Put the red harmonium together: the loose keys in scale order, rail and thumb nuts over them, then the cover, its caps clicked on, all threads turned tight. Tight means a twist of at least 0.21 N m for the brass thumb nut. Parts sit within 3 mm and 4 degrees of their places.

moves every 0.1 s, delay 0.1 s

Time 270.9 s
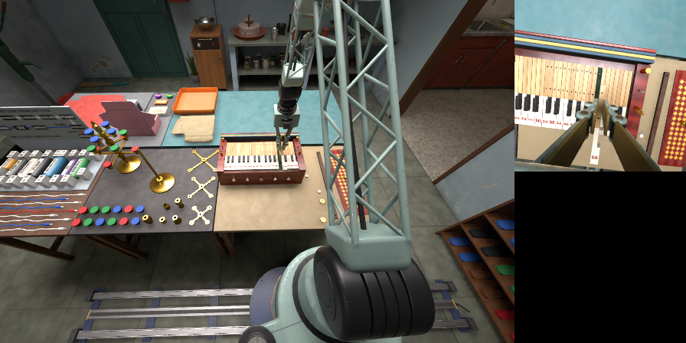C555 R532697437500600498600500502011e535507387

R495512518
R498514507
R500511501
hold
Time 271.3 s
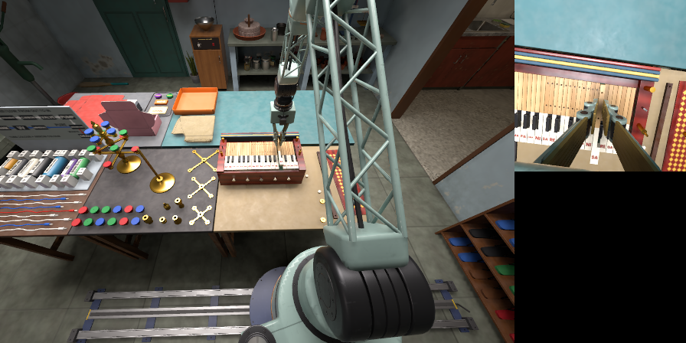C555 R530701443500600499600500503011e534512390

hold
hold
hold
R500501500
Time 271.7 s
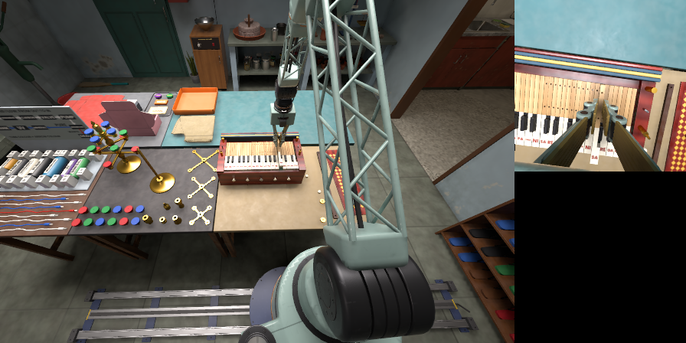C555 R530702443500600500600500503011e534512390

R500503500
R500505499
R500506499
R500506500
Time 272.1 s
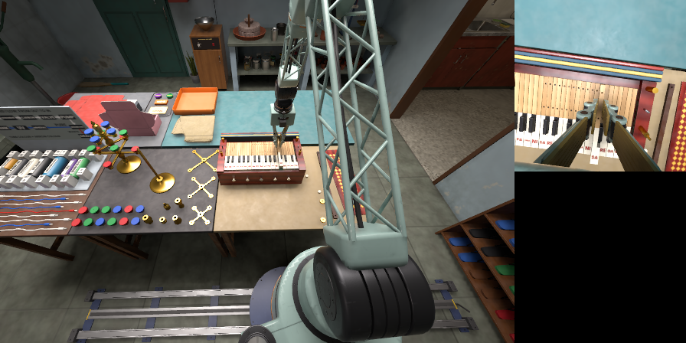C555 R530704443500600500600500502011e534513391

R500506500
R500505500
R500504500
R500504500
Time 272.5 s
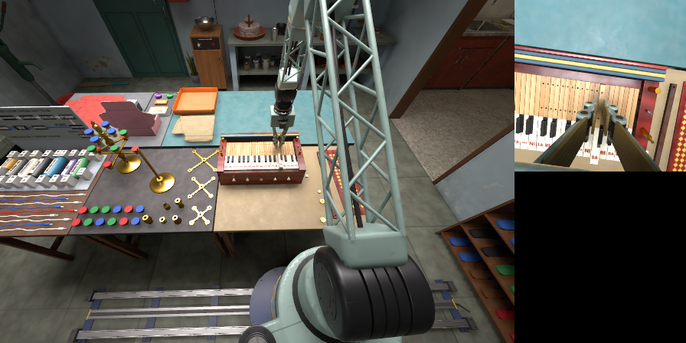C555 R530706443500600500600500502011e534515392

R500504500
R500503500
hold
hold
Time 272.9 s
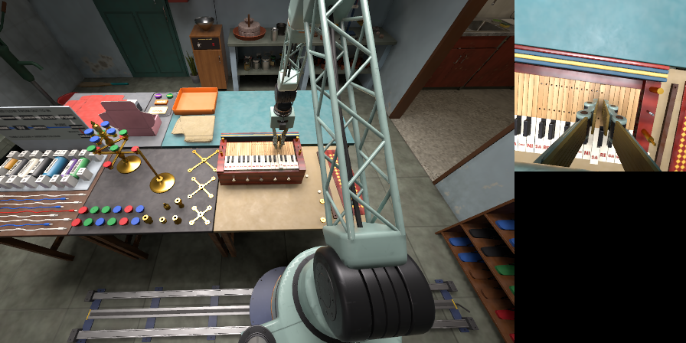C555 R530707443500600500600500502011e534516393

R500500500500500500511
hold
hold
hold
hold
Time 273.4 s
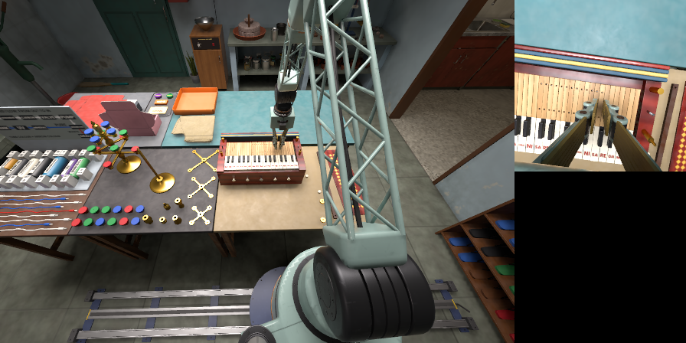C555 R530707443500600500600500502020e534516393

R500496500
R500492500
R500485500
R502480499500500500518
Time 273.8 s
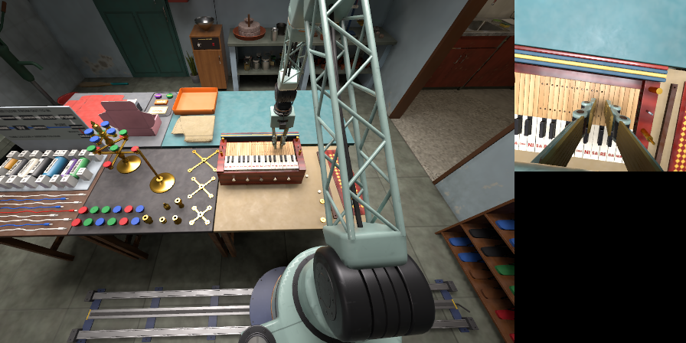C555 R530705443500600500600500502022e534514391

R508473496
R517468491
R529472486
R541482480
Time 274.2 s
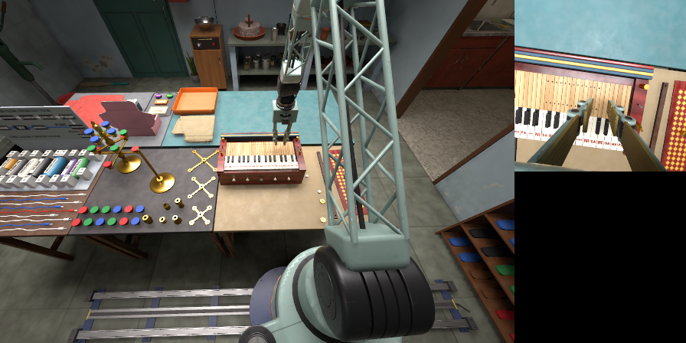C555 R533695441500600501600500502040e537506386

R548492477
R551498475
R551500475
R551500474
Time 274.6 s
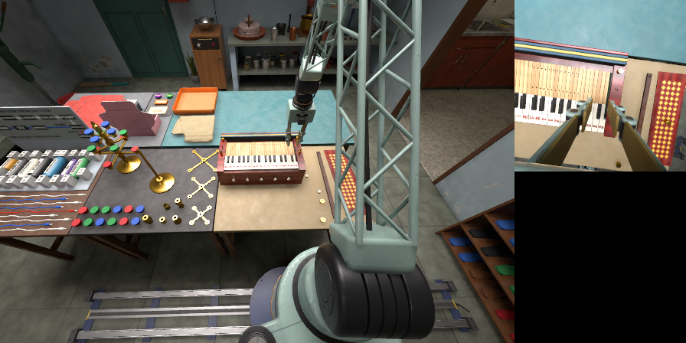C555 R552690433499600501600501503040e551499382

R551502475
R551504474
R550509475
R549513475
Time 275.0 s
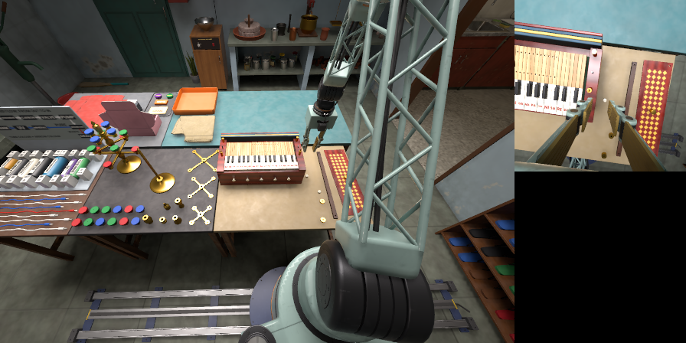C555 R573691422499600501600501503040e567497378

R547521477
R544528479499501498500
R539536482
R532543484
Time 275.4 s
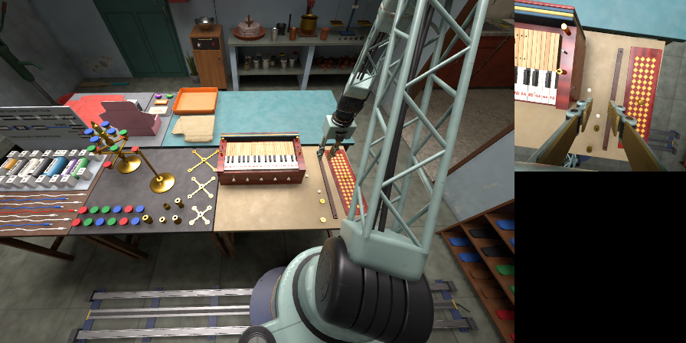C555 R593699412499600501600501502040e583502378

R525549488
R518553491500500499500
R511552495
R506549497
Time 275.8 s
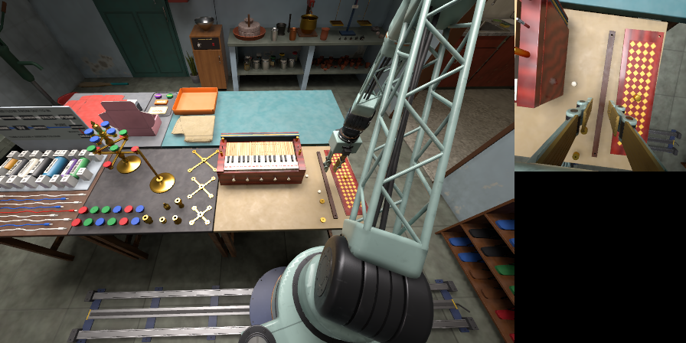C555 R604721407499600499600501502040e598523387

R502538499
R500526500
R500514500
hold
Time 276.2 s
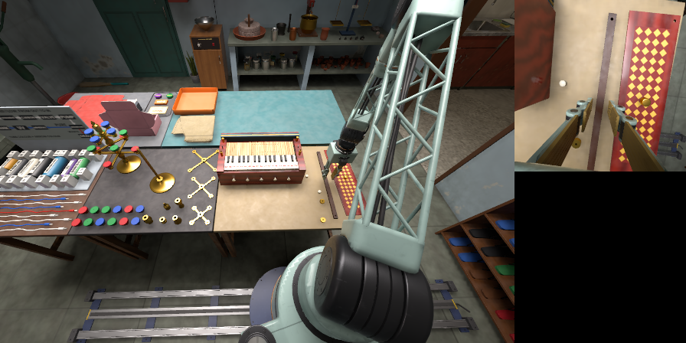C555 R605735406500600499600500502040e600534392

hold
hold
R499509500
R499518500
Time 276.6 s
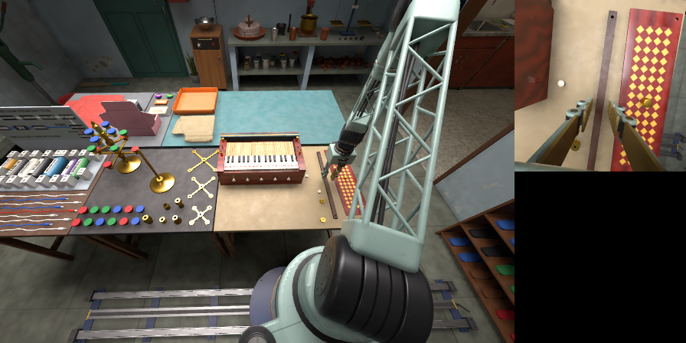C555 R605736406500600500600500502040e600535393

R499520500
R500515500
R500507501
hold
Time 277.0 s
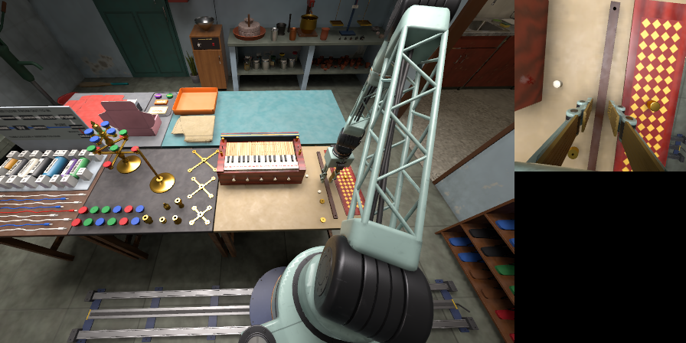C555 R605743406500600500600500502040e601541395

R500500500
R500500499500500500470
hold
hold
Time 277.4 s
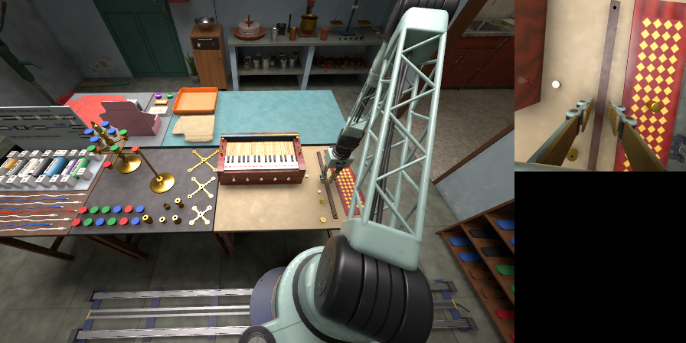C555 R605743406500600500600500502040e601541395

hold
hold
hold
R500499500
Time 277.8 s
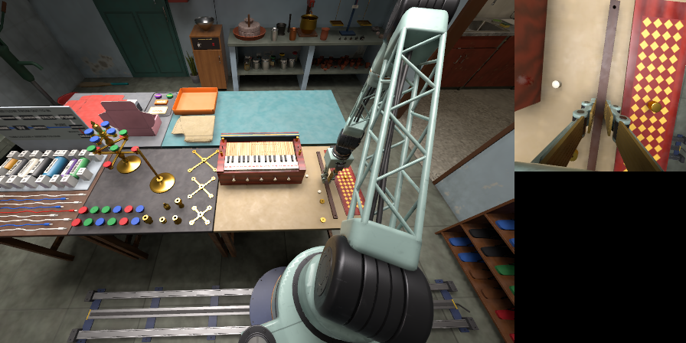C555 R605743406500600500600500502021e601541395

R500496500
R500490500
R500483500
R500476501
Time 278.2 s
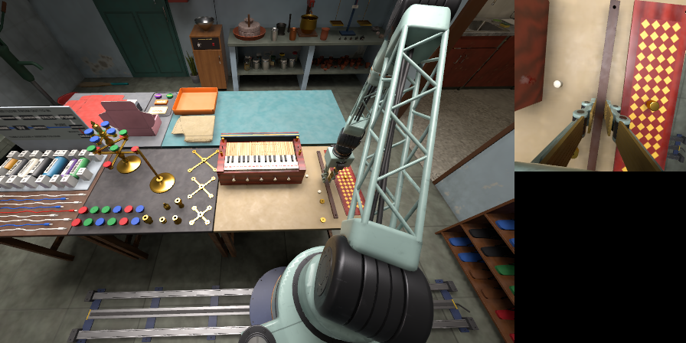C555 R605741406500600500600500502021e601540394

R498465501500499500500
R495454501499498500500
R491447502499496500500
R488446505499495500500
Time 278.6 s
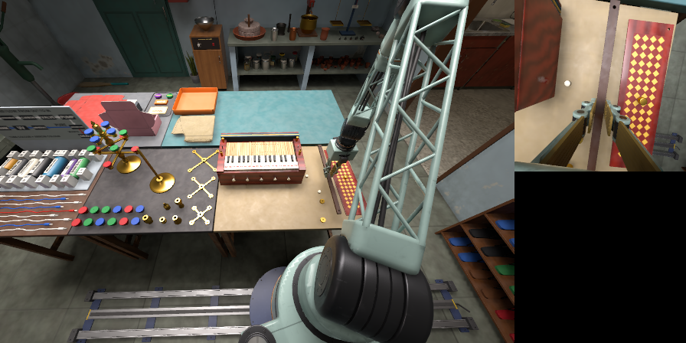C555 R604725407500600501600500504021e598526389

R483448507499492501500
R477450508499490501500
R471454510499487501500
R466459513499485500500
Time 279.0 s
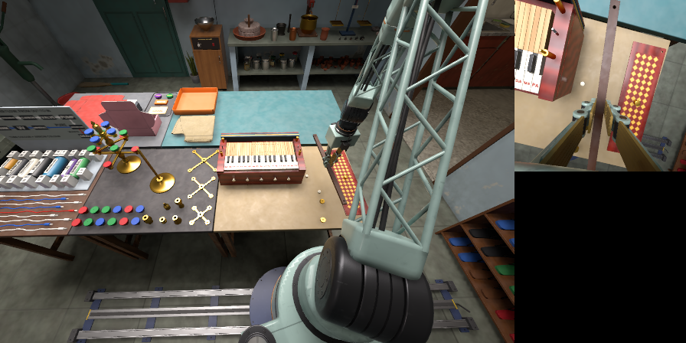C555 R594701410500600501598499518021e585503379

R461467515499483500500
R458474516499481501500
R456482516499480501500
R456486516500481501500
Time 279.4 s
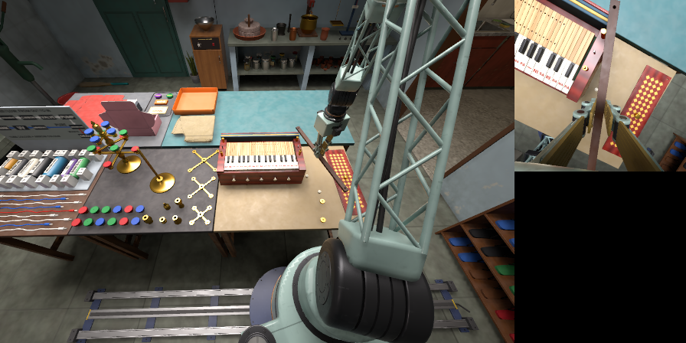C555 R577689416501600499590499544021e569494376

R456492516500481501500
R456496515500481502500
R456500516500481502500
R456502516501481502500
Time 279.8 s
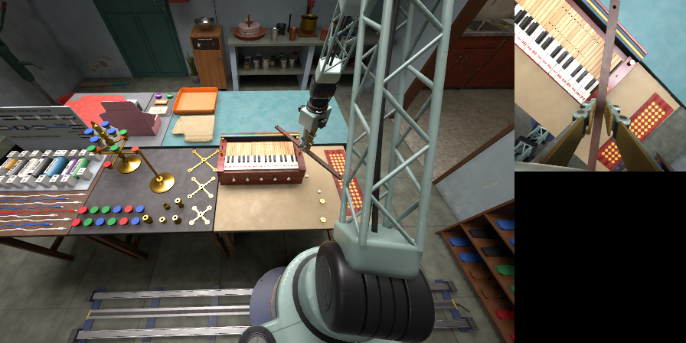C555 R559687422501600499574500567021e555494377

R456503516501481501500
R457503515501481501500
R457504516501481501500
R456504516500481502500
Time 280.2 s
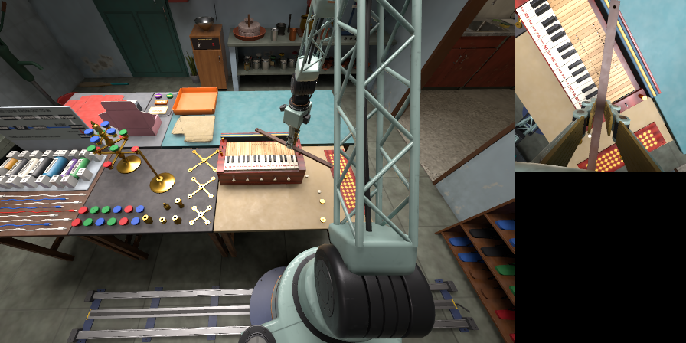C555 R543688428501600500556500583021e545496379

R456504515500480502500
R457504516501481501500
R457503516501481501500
R456503516501481501500
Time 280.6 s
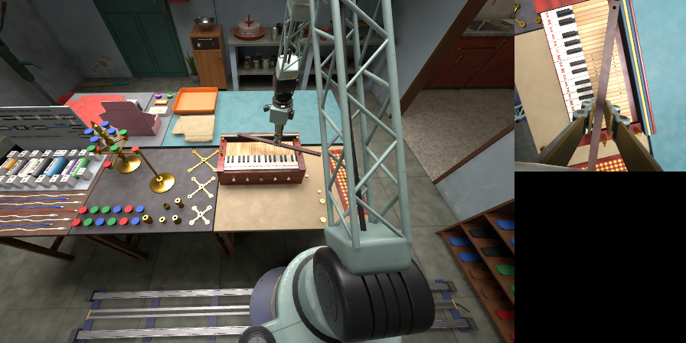C555 R525690435501600499530500595021e532500382

R456504516501481501500
R459506514501482501500
R468512511501486502500
R477517508501490502500
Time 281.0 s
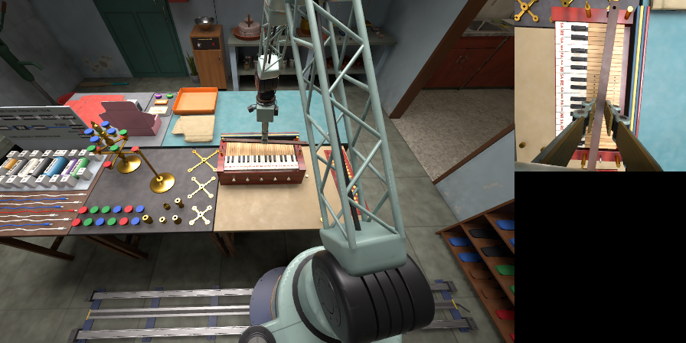C555 R506693441502600499502501600021e518506384

R489520505501495502500
R496516501
R501509499
R501503500
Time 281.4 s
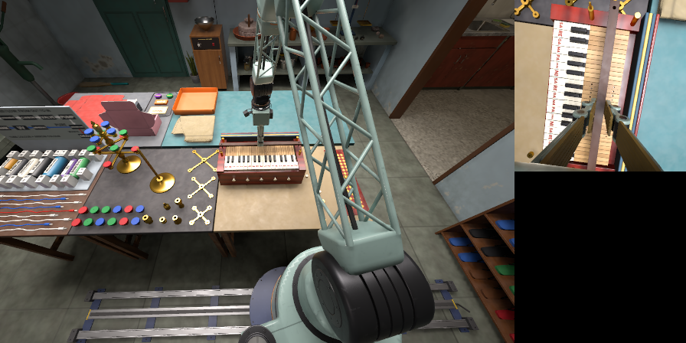C555 R503700442500600500497500600021e516511387

hold
hold
hold
R500500499
R501501499
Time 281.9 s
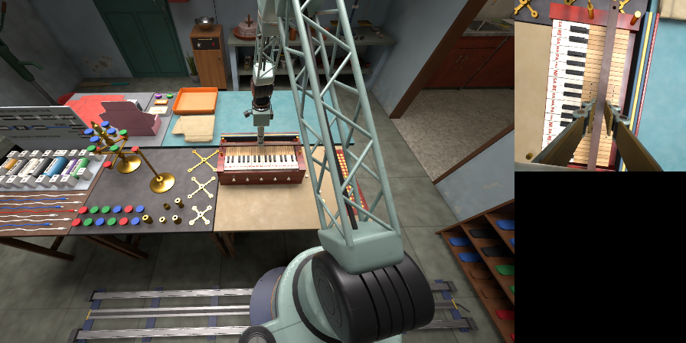C555 R503700443500600500497500600021e516511387

R501503500
R500505500
R500506500
R500506500
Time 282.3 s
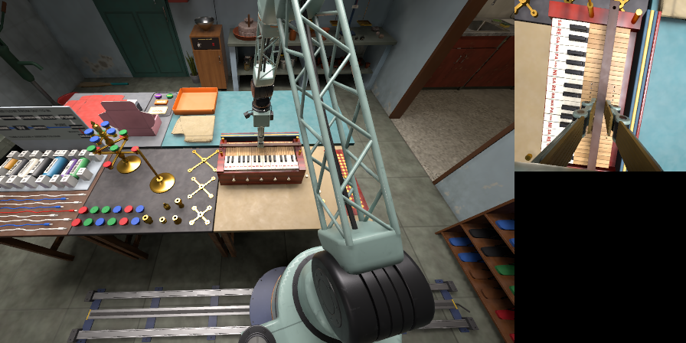C555 R503701442500600500497500600021e516512387

R500504500
hold
hold
hold
hold
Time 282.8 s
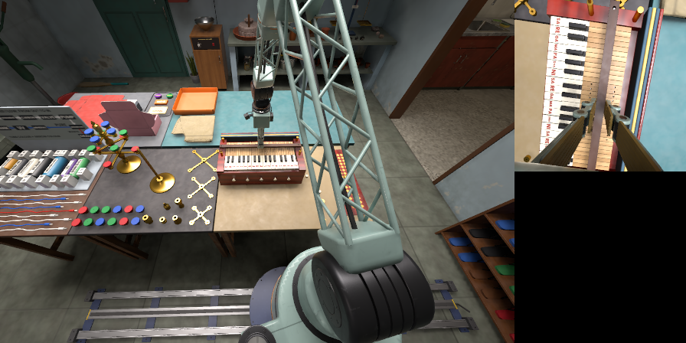C555 R503703442500600500497500600021e516514388

R500501500
R500502500
R500504500
R500506500
R500507500
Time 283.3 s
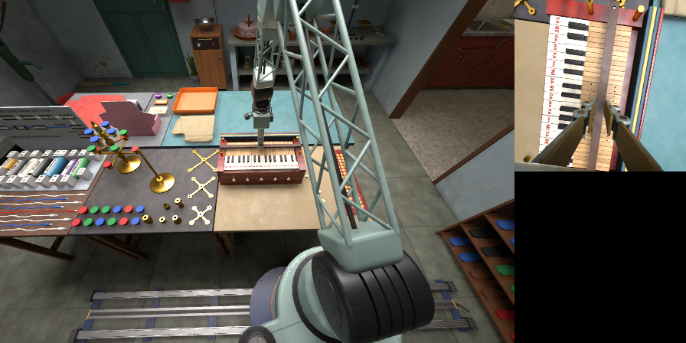C555 R503703442500600500497500600021e515514389

R500507500
R500500500500500500500
R500500500500500501500
hold
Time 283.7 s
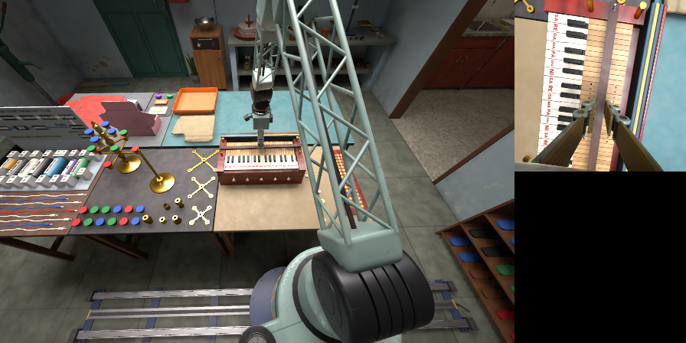C555 R503705442501600500497500600021e515515389

hold
R500499500
hold
hold
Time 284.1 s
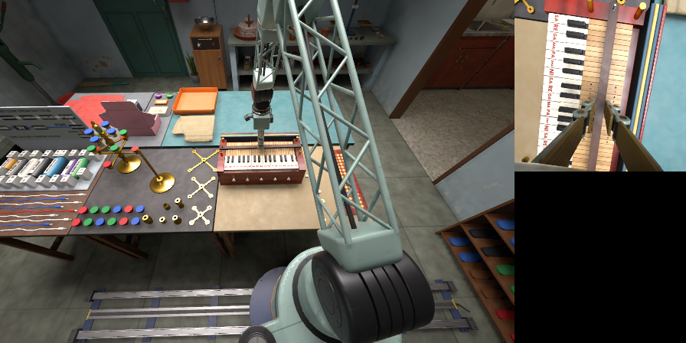C555 R503705442500600500497500600021e515515389

R500500500500500501500
R501499500
R501500500500500502500
hold
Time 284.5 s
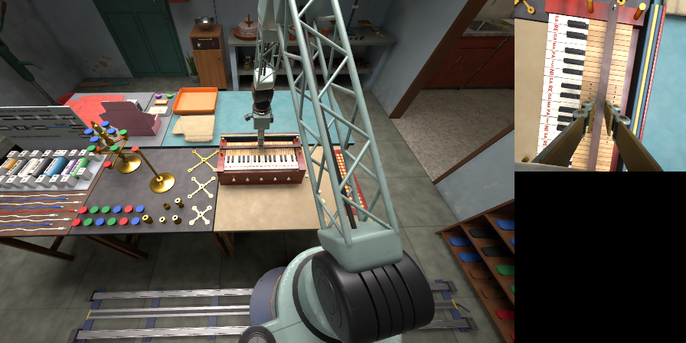C555 R504705442499600500497500600021e516515389

R500502500
R500502500
R500503500
R500504500
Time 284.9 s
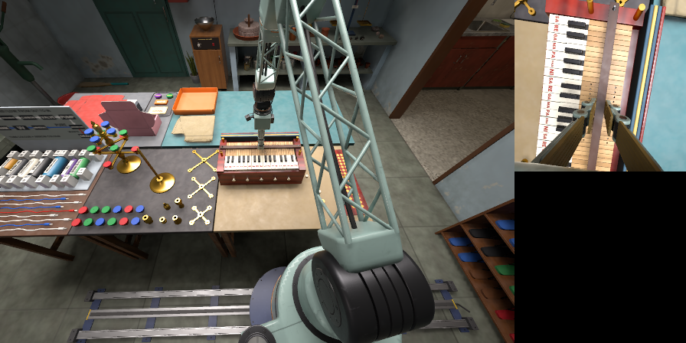C555 R504706442498600500497500600021e517516390

R500503500
hold
hold
R500501500500500500519
hold
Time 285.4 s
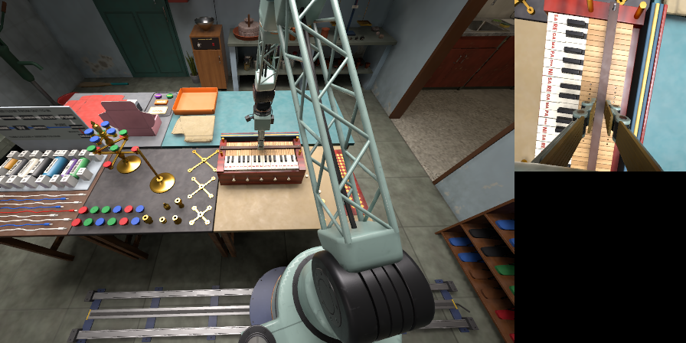C555 R504706442498600500497500600021e516516390

hold
hold
R500498500
R500494500
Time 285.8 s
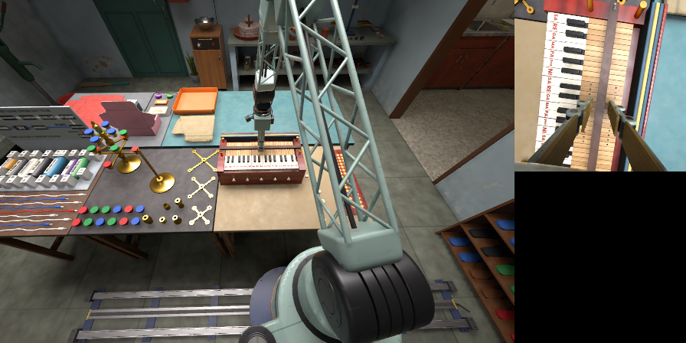C555 R504707442498600500497500600040e516517390

R501489499
R502482498500499499500
R506478494500498499504
R513480485500497499500
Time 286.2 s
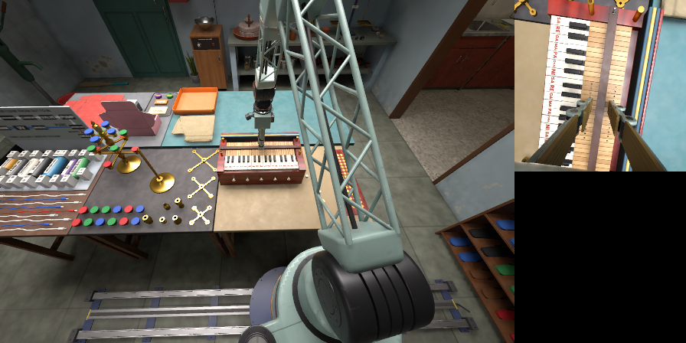C555 R504702442499600500497500600040e517513388

R521486475500496499500
R530496465499494499500
R535503459499492499500
R537508456499492500500
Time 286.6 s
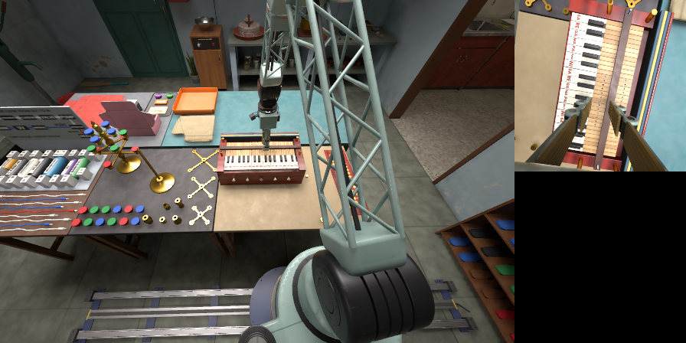C555 R512696433500600501491499600044e522504383

R537508456499492500500
R537508456498492499500
R537508456498492499500
R537508456498492499500
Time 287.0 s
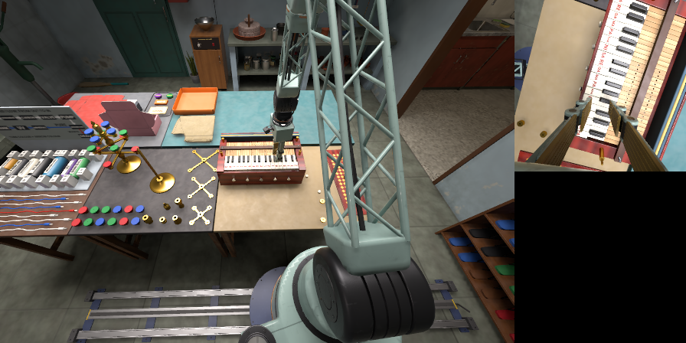C555 R528699414499600501479498598044e532501382

R537508455498492499500
R537508455498492499500
R536508456499492500500
R537508456499492500500
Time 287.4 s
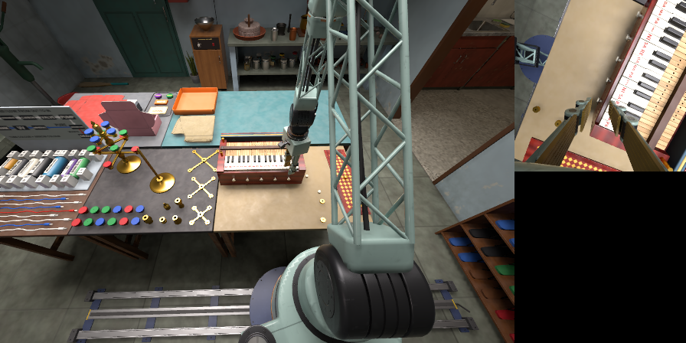C555 R544703396500600501467499595044e544501383

R538508457498492499500
R539508458498492499500
R540508458498491499500
R542508461499491498500
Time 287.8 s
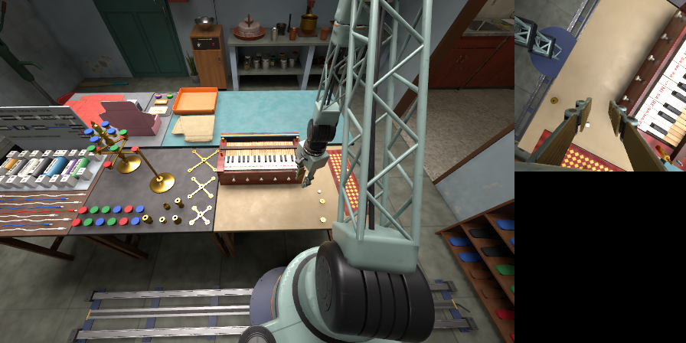C555 R561706375498600501455498589044e566505384

R542509464499492498500
R542512466499492498500
R541517467499492498500
R536525468498493498500
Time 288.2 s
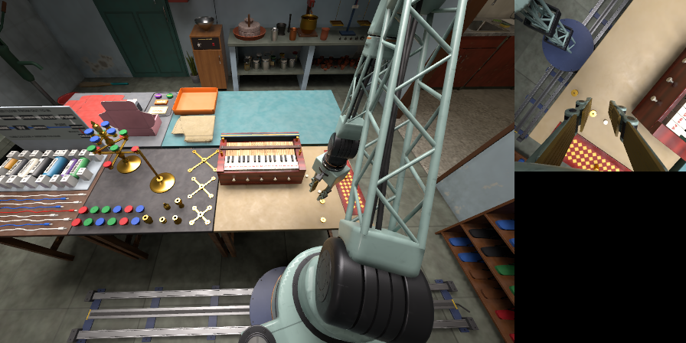C555 R578711361499600501444498583044e590512384

R529532471498494498500
R520534477499496498500
R511533482
R502532482499499498500
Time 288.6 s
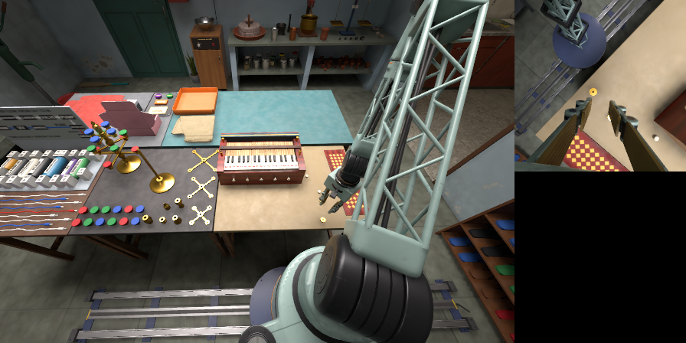C555 R588722350499600500438499579044e605526386

R497531482
R496526488
R498518495
R499509500500500500500
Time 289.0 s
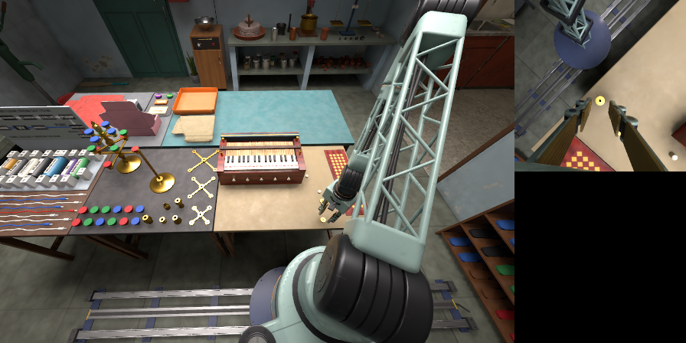C555 R588735343500600500438500578044e611546393

R500503500
hold
hold
R500508500
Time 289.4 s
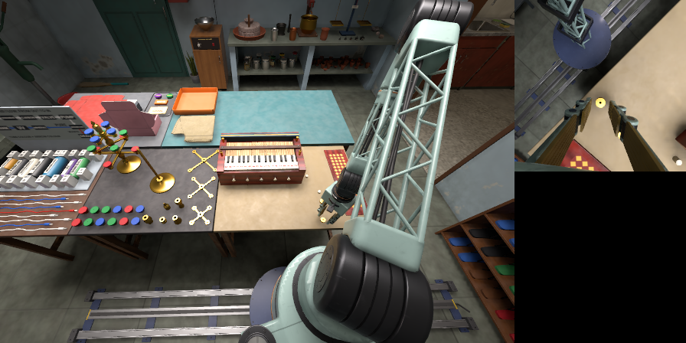C555 R588736343500600500437500578044e611547393

R500515500
R500517500
R500513500
R499507499
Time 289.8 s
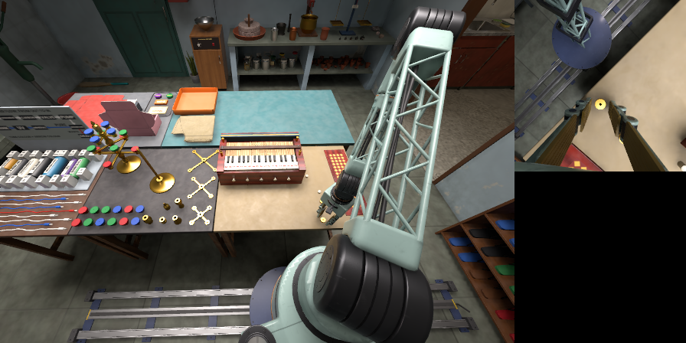C555 R588742343500600500437500578044e612554395

hold
hold
R500500500500500500471
hold
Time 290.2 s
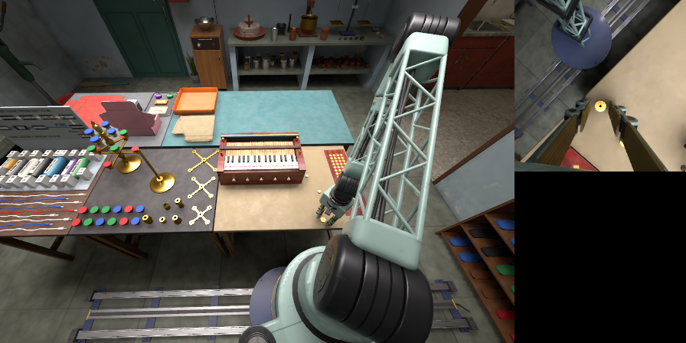C555 R588743343500600500437500578044e612555395

hold
hold
hold
hold
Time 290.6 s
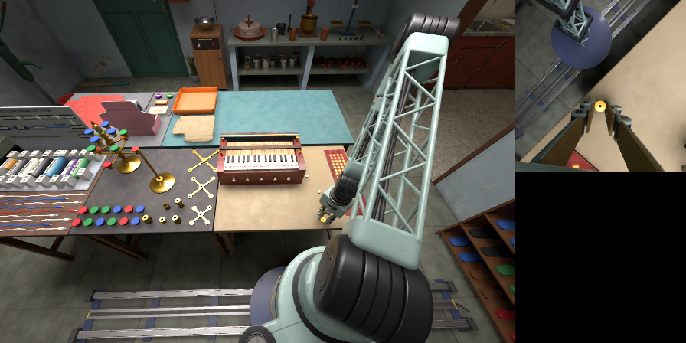C555 R588743343500600500437500578025e612555395

R500499500
R500495500
R500490500
R501484503
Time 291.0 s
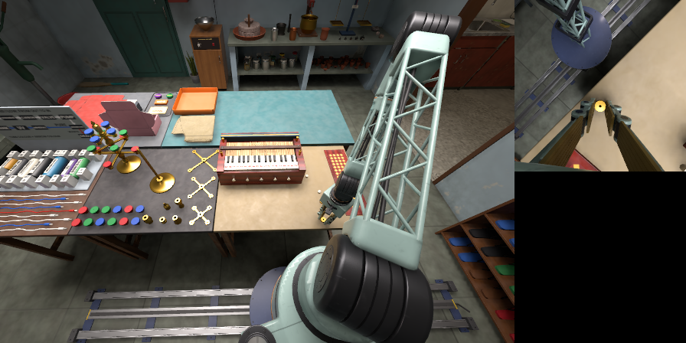C555 R588741343500600500437500578025e612553394

R502479507
R503474512
R502470517500499500500
R495466518500498500500
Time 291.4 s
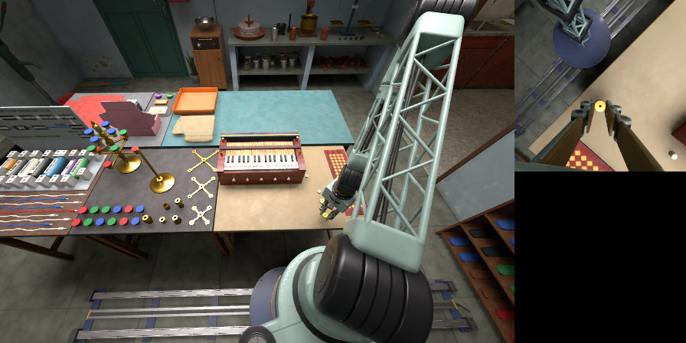C555 R589731348500600500437500578025e608538390

R487462517500497500500
R477461519500495500500
R468464522500493500500
R459473525500492500500
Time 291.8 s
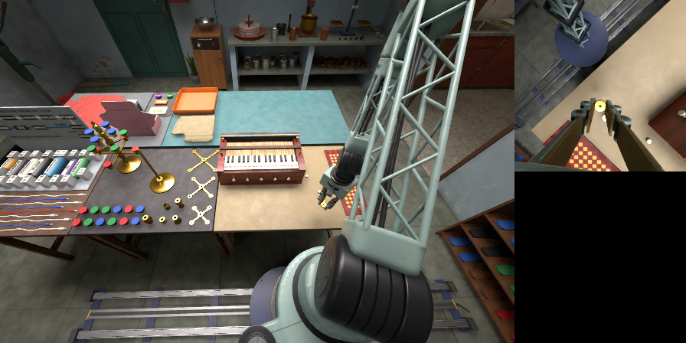C555 R580715356501600500432500573025e590517387

R455481526500491501500
R451487526500490501500
R450491524500490502500
R449493522500490502500
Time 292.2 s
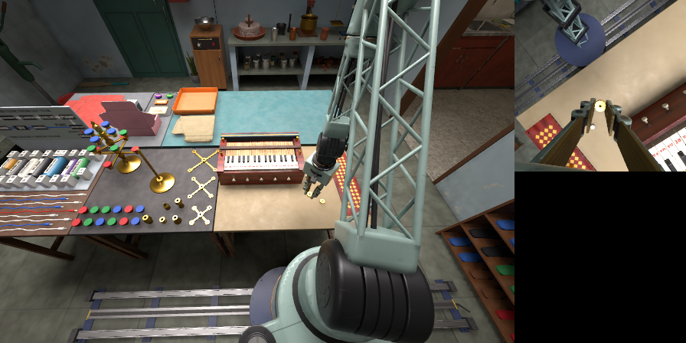C555 R560709366501600499423502564025e561508387

R450494524501490502500
R451494527501490502500
R453494530501490502500
R454494531500490501500
